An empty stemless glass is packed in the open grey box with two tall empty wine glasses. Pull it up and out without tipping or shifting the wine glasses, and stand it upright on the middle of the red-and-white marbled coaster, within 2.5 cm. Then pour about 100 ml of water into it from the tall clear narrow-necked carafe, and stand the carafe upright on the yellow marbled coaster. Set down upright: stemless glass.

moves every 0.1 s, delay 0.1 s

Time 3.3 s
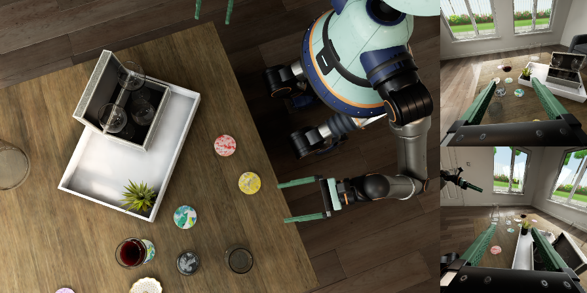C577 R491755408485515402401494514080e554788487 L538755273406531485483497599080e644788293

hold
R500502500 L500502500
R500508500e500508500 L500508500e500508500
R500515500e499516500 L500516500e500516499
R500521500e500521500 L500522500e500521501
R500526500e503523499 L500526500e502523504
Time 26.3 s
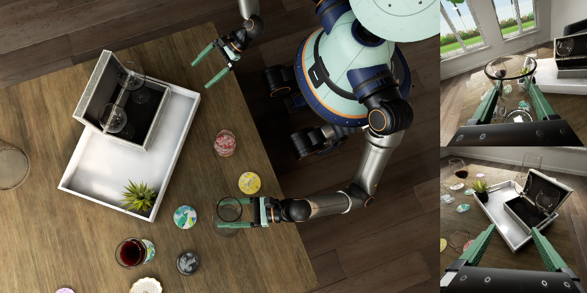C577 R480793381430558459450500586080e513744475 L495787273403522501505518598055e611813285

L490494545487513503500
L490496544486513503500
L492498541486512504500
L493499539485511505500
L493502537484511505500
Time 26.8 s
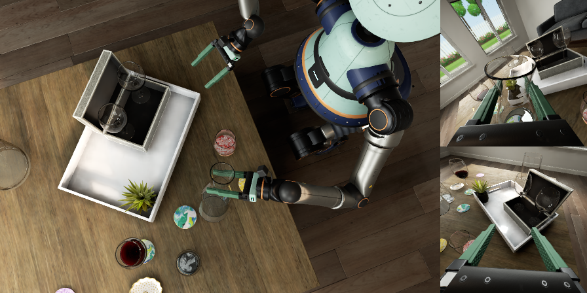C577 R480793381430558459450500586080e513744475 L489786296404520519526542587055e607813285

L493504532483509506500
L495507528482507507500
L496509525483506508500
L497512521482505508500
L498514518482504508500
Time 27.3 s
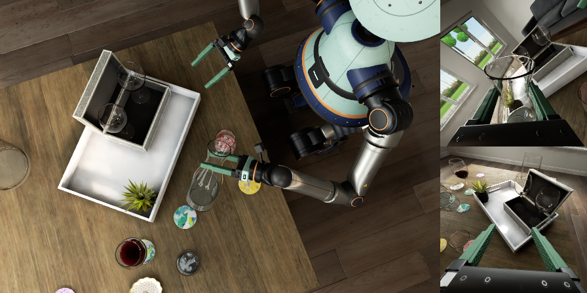C577 R480793381430558459450500586080e513744475 L485791313405516527531568566056e605814287

L498514517482504509500
L499514514483503509500
L501514510484502509500
L502515506485501508500
L502516504485500508500
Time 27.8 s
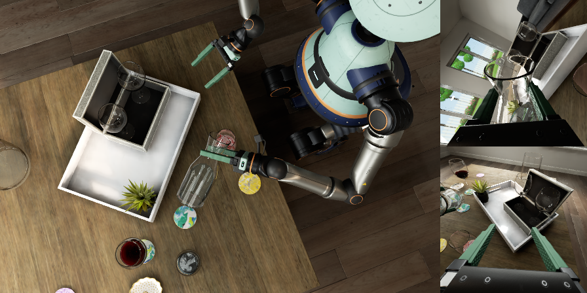C577 R480793381430558459450500586080e513744475 L484801320405511528523588542056e609816289

L502514503487500508500
L502511502489500507500
L501507501491500505500
L501503501493500503500
hold
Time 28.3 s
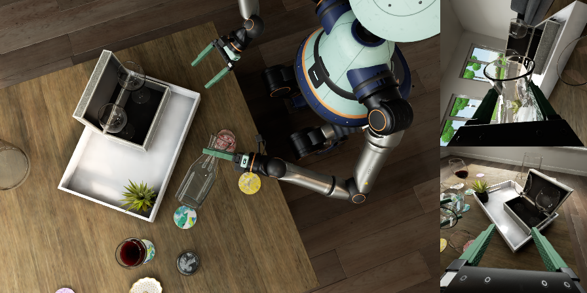C577 R480793381430558459450500586080e513744475 L485808321404507527515595528056e611817290

hold
hold
L500496498496500503500
L500495496494500504500
L500498497492500504500
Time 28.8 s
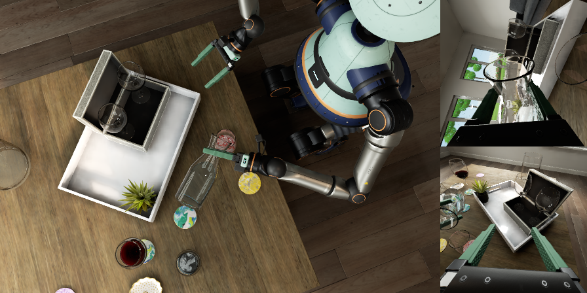C577 R480793381430558459450500586080e513744475 L485808321404507527513596525057e611816289

L500503499491500504500
L501507500491500505500
L501507501492500505500
L501506502492500505500
L501504501492500505500
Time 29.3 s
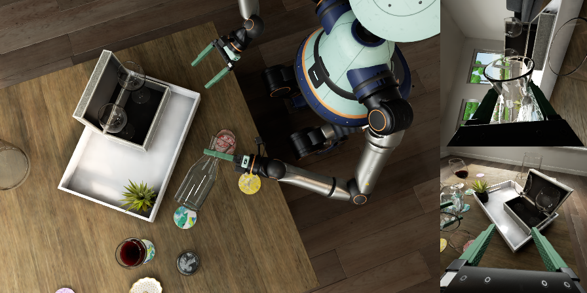C577 R480793381430558459450500586080e513744475 L485812320404504526508599515057e612817289

L501502501493500504500
L501500501494500504500
L501499501494500504500
L500499501494500503500
hold
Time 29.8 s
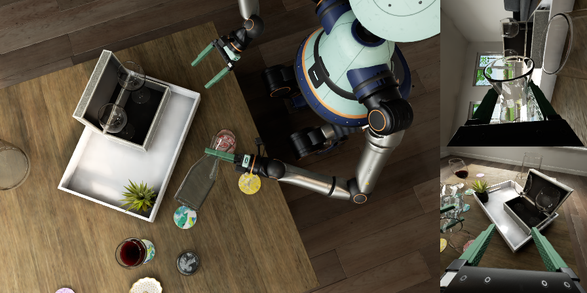C577 R480793381430558459450500586080e513744475 L485814321403502526504600507057e613817290

L500498500496500503500
hold
L501498500496500502500
hold
hold
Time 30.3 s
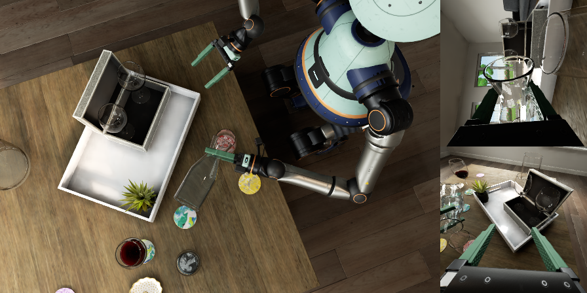C577 R480793381430558459450500586080e513744475 L485814321403501526503600505057e613817290

hold
L500497500496500502500
hold
hold
hold
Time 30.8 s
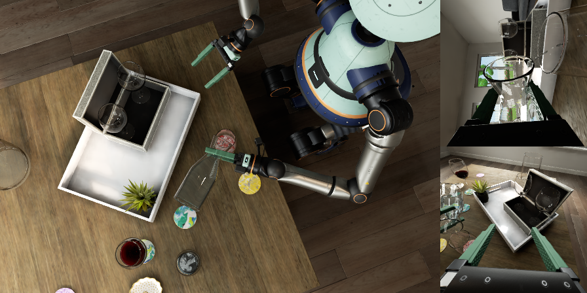C577 R480793381430558459450500586080e513744475 L485814321403501526503600504057e613817290

hold
hold
hold
hold
hold
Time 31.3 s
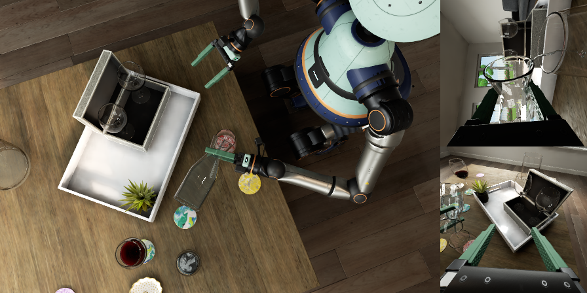C577 R480793381430558459450500586080e513744475 L485814321403501526503600504057e613817290

hold
hold
hold
hold
hold
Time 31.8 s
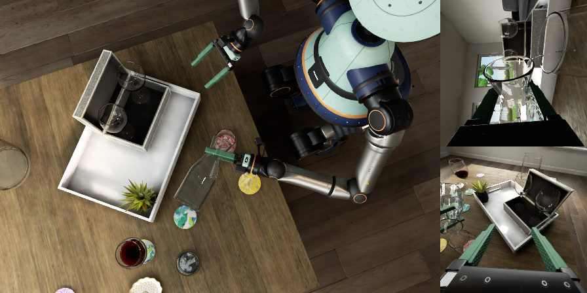C577 R480793381430558459450500586080e513744475 L485814321403501526503600504057e613817290

hold
hold
hold
hold
hold
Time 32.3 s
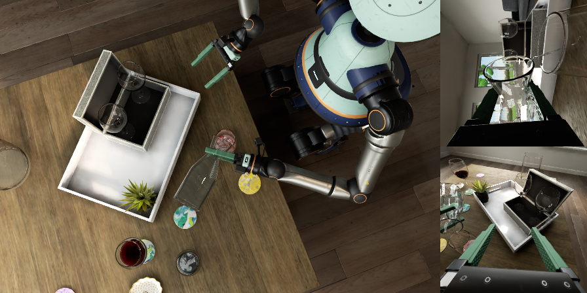C577 R480793381430558459450500586080e513744475 L485814321403501526503600504057e613817290

hold
hold
hold
hold
hold
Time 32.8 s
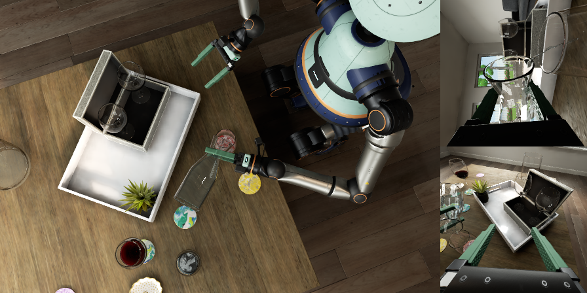C577 R480793381430558459450500586080e513744475 L485814321403501526503600504057e613817290

hold
L500497500496500503500
L500497500495500503500
L500496501495500503500
L501496501495500503500e501502504
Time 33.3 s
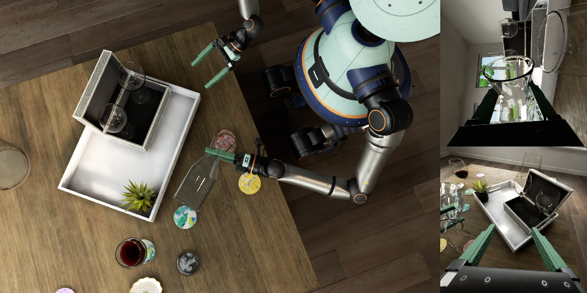C577 R480793381430558459450500586080e513744475 L485814321403501526501600502057e613817290

L501496501495500503500e501502504
Le501502502
hold
L500498500497500502500
L500497500
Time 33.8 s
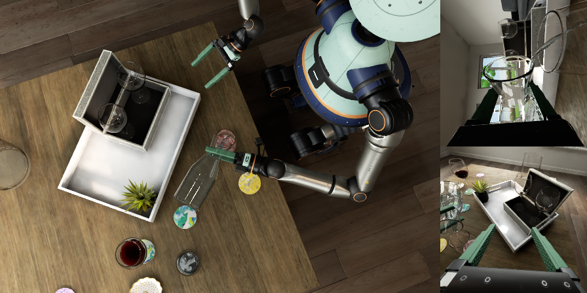C577 R480793381430558459450500586080e513744475 L485813321403500526500600500057e613818291

hold
hold
hold
hold
hold
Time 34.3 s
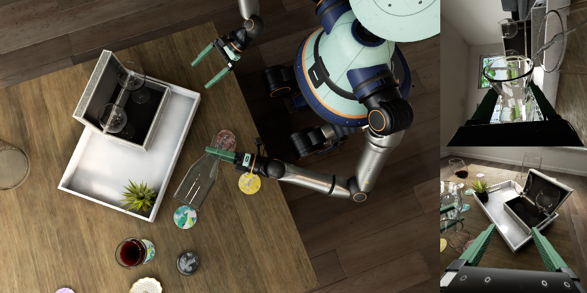C577 R480793381430558459450500586080e513744475 L485813321403500526500600500057e613818291

hold
L501497500
hold
hold
hold
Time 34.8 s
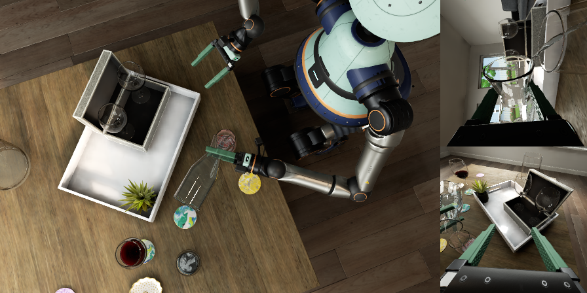C577 R480793381430558459450500586080e513744475 L485813321403500526500600500057e613818291

hold
hold
hold
hold
hold
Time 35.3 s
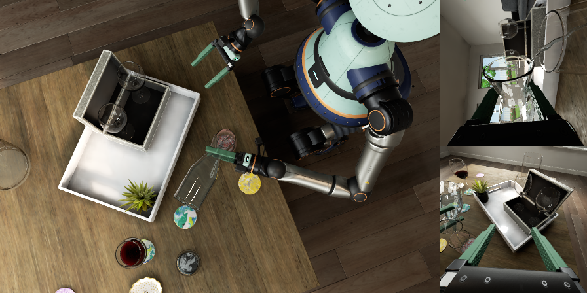C577 R480793381430558459450500586080e513744475 L485813321403500526500600500057e613818291

hold
hold
hold
hold
hold
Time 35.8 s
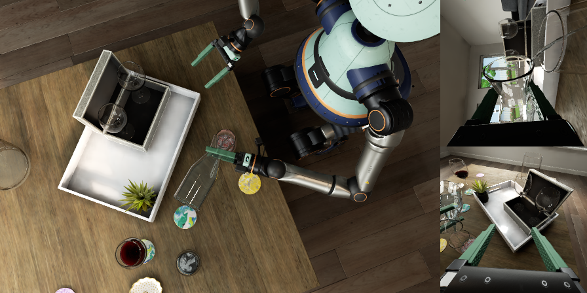C577 R480793381430558459450500586080e513744475 L485813321403500526500600500057e613818291

hold
hold
hold
hold
L500497501496500502500
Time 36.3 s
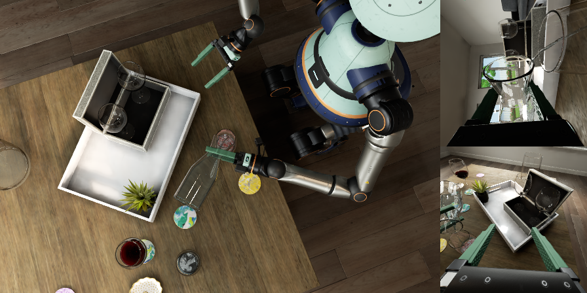C577 R480793381430558459450500586080e513744475 L485813321403500526500600500057e613818291

hold
L500496501496500503500
hold
L501497500496500502500
hold
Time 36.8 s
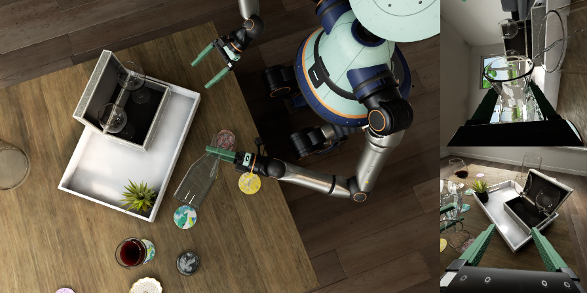C577 R480793381430558459450500586080e513744475 L485812321403499526498600498057e613818291

L500498500
hold
hold
hold
hold
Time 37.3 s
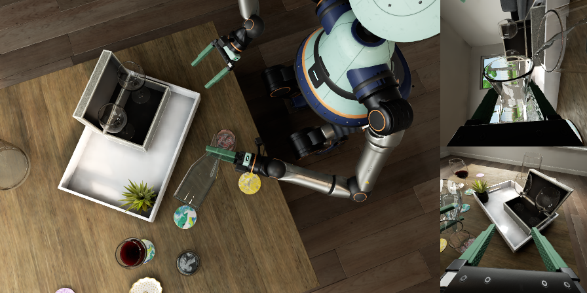C577 R480793381430558459450500586080e513744475 L485812321403499526498600497057e613818291

hold
hold
hold
hold
L500496500500500500500
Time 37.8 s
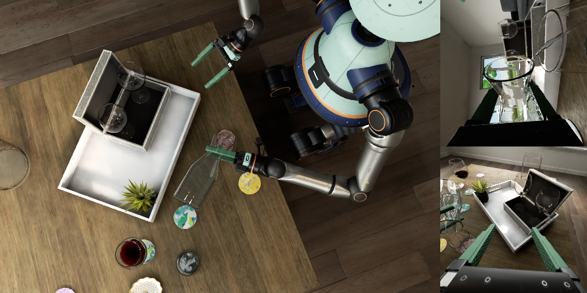C577 R480793381430558459450500586080e513744475 L485812321403499526498600497057e613818291

L500495499502500499500
L499494499504500498500
L499492497506500497500
L499490497506500496500
L498489498506500496500
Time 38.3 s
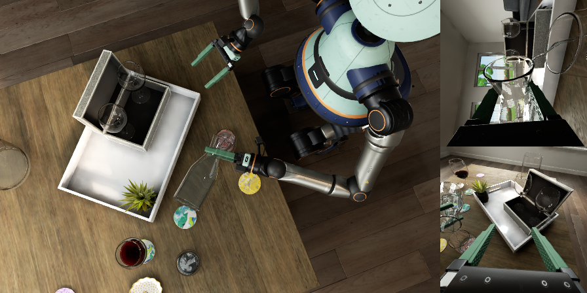C577 R480793381430558459450500586080e513744475 L485810320403503526505599510057e613818291

L498485498508500496500
L499482497509500495500
L499478496510500495500
L500477496510500495500
L501479496511499494500
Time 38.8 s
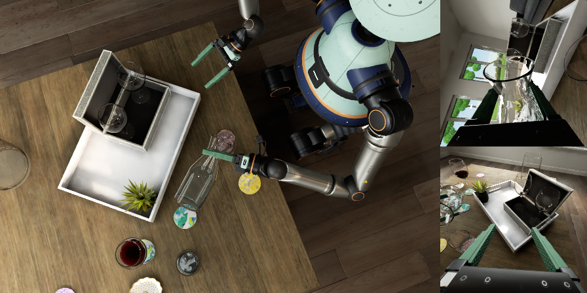C577 R480793381430558459450500586080e513744475 L485802319404509527518593531057e609818292

L503478495512499493500
L506480494512499493500
L508482493513499493500
L512486492513499493500
L517488491513498494500
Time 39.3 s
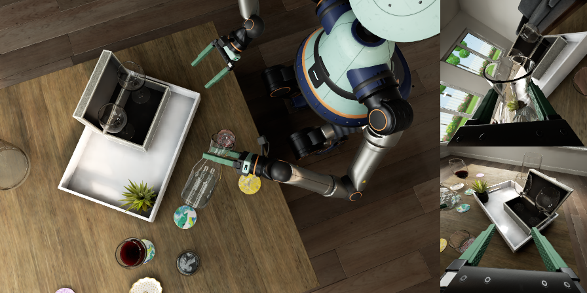C577 R480793381430558459450500586080e513744475 L487793316406516529530578554057e606818292

L522492490514498493500
L524495490514498493500
L525496489513498493500
L526496489513498493500
L527497489514498493500
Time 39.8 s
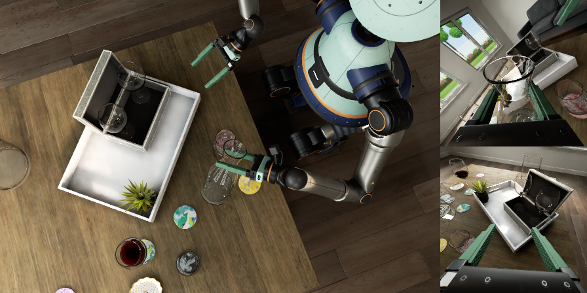C577 R480793381430558459449500586080e513744475 L501789310408522532539550577057e617816288

L526499490514498493500
L525505490515498493500
L524510491515498493500
L520516493514498493500
L516520494513499494500
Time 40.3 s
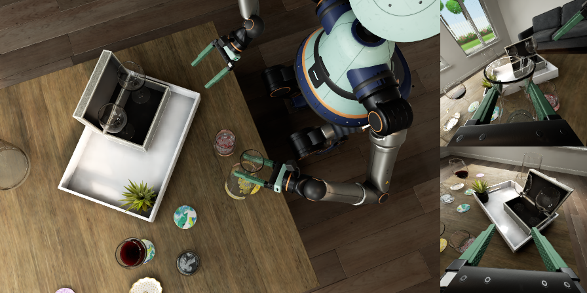C577 R480793381430558459449500586080e513744475 L514793305410525536541519589056e630817290

L511522496509499496500e513506514
L506519498504499498500
L503515499
L501510500
hold
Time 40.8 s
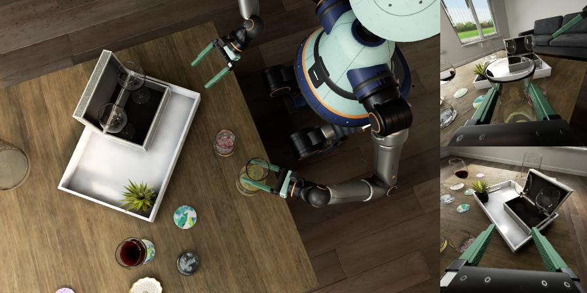C577 R481793381430558459450500586080e513744475 L519803304411525538541506591056e635819296

L500500500
L500499500501500499500
L500498500502500499500
L501498500501500499500
hold
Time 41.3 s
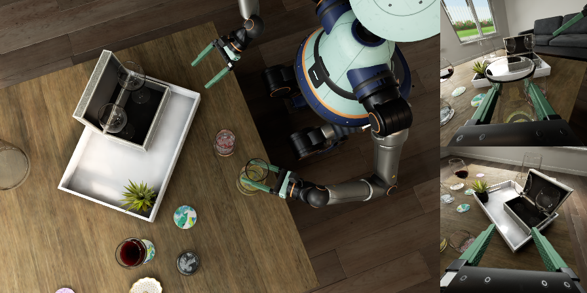C577 R481793381430558459450500586080e513744475 L518804304411525539541504591056e635819296

hold
L500499500501500500500
L500501500
L500503500
L501504500
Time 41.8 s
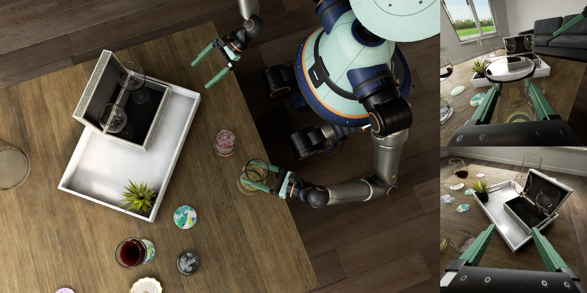C577 R481793381430558459450500586080e513744475 L518804304411525539541503591056e635819296

L501504500
L500504500
L500503501
L501503500500500499500
L501505500
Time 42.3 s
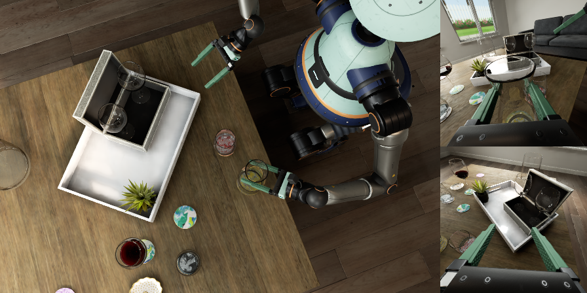C577 R481793381430558459450500586080e513744475 L518807304411525539541503591056e636820297

L500499500500500500500
hold
hold
hold
hold
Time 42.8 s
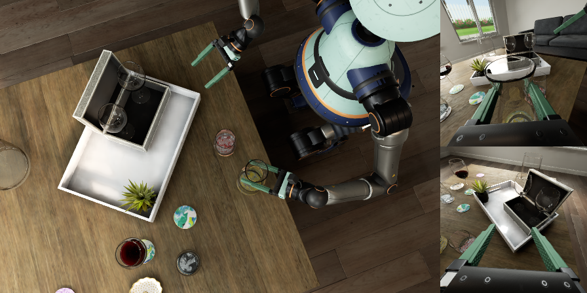C577 R481793381430558459450500586080e513744475 L518807304411525539541503591056e636820297

hold
L500500500500500500524
hold
hold
hold
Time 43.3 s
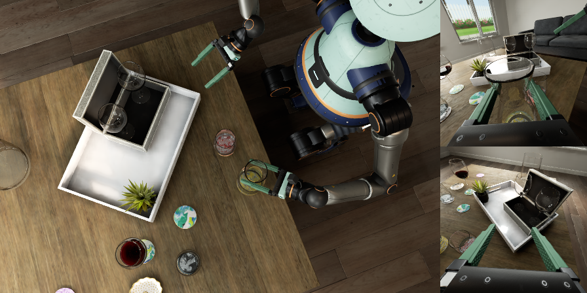C577 R481793381430558459450500586080e513744475 L518807304411525539541502591066e636820297

hold
hold
L502500499
L507498497
L514496494
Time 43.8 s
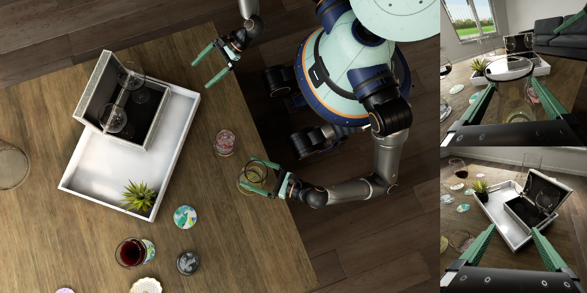C577 R481793381430558459450500586080e513744475 L519807304411525539541502591080e637820297

L524492489
L531488485
L534486484
L533484485
L528485488
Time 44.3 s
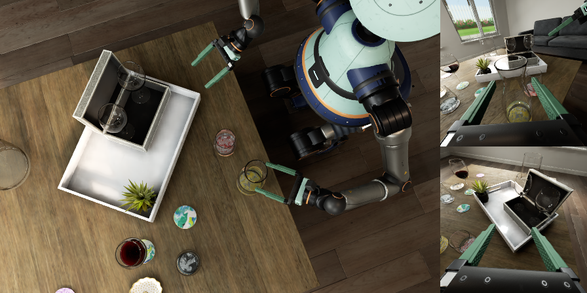C577 R481793381430558459449500586080e513744475 L534801297411525539541503591080e649815299

L521488490
L513492493
L507496497
L503498499
hold
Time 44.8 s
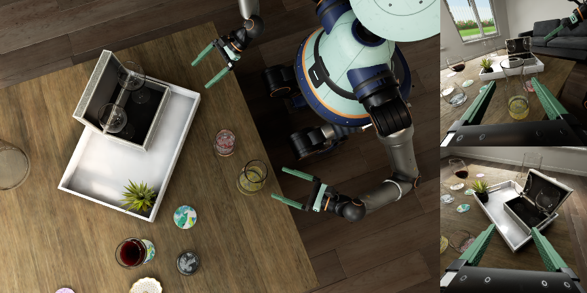C577 R481793381430558459450500586080e513744475 L543797293411525539541503591080e653814300

hold
hold
hold
hold
L500501499
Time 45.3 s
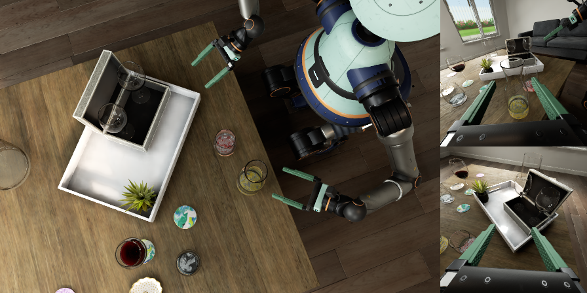C577 R481793381430558459450500586080e513744475 L543796293411525539541503591080e653814300

hold
hold
hold
hold
hold
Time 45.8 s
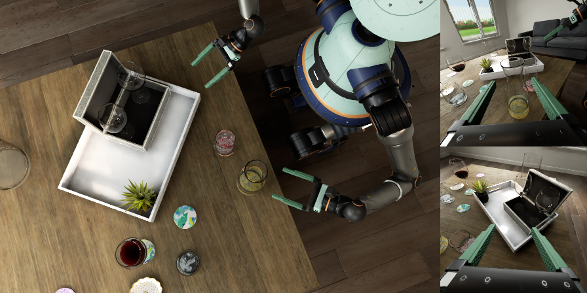C577 R481793381430558459450500586080e513744475 L543797293411525539541503591080e653814300

hold
hold
hold
hold
hold
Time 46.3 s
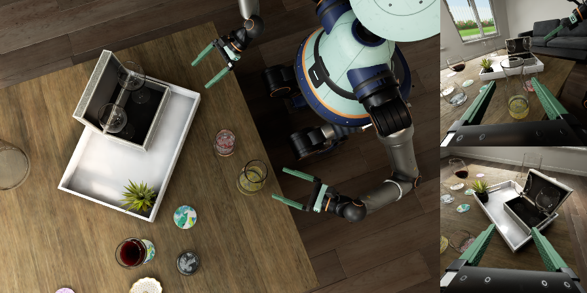C577 R481793381430558459450500586080e513744475 L543797293411525539541503591080e653814300

hold
hold
hold
hold
hold
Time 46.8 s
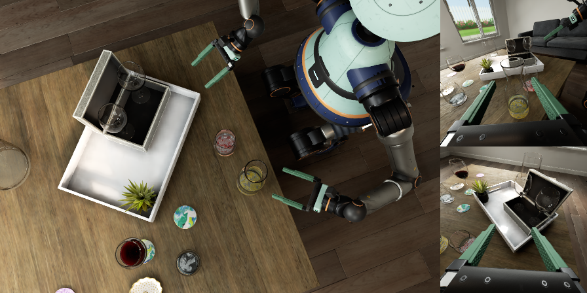C577 R481793381430558459450500586080e513744475 L543797293411525539541503591080e653814300

done
